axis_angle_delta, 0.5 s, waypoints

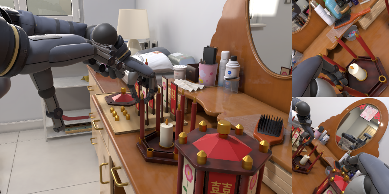R 401 -330 322, 33 37 -86, 58 64 50, 96, tips 15 -12 123, 21 106 124, 4 106 125, -13 107 122, -28 104 102. L 519 78 171, 3 2 -100, -100 0 -3, 12, tips 15 -31 124, 24 -56 125, 6 -59 125, -10 -43 56, -22 -42 51. Base. Camera 464 -749 462, 7 94 -32, 100 -7 1

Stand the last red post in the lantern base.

right position: 0.0 0.0 0.0; thumb: 0.0 0.0 0.0
left position: 0.7 6.9 3.9; rotation: 0.02 -0.03 1.00 2.8; gripper: 3.5; thumb: 0.0 0.9 0.0; index: 0.0 -1.5 0.0; middle: 0.0 -1.3 0.0; ring: 0.0 0.3 0.8; little: 0.0 0.1 0.6
base: 0.0 0.0 0.0
